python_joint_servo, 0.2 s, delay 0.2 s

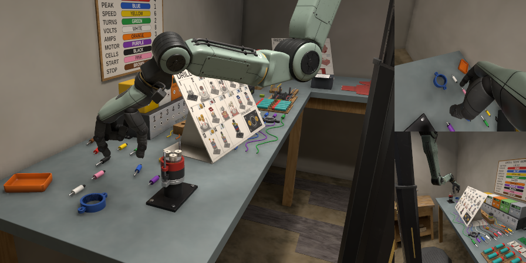R joints -35 13 89 -25 -74 29, 586 265 126, 0 -14 -99, 100 7 -1, 40, tips 19 16 149, 19 96 150, 8 53 90, -14 48 79. Torso joints 819. Base. Camera 304 975 443, 14 -93 -34, -99 -15 1
arm.servo_j([-0.610, 0.228, 1.546, -0.432, -1.288, 0.515])
arm.gripper.move(0.040)
arm.move_thumb(0.019, 0.016, 0.149)
arm.move_index(0.019, 0.096, 0.150)
arm.move_middle(0.008, 0.053, 0.090)
arm.move_ring(-0.014, 0.048, 0.079)
torso.move(0.819)
base.move(0.000, 0.000, 0.000)

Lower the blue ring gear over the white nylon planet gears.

arm.servo_j([-0.632, 0.414, 1.145, -0.520, -1.129, 0.669])
arm.gripper.move(0.047)
arm.move_thumb(0.019, 0.010, 0.148)
arm.move_index(0.019, 0.101, 0.150)
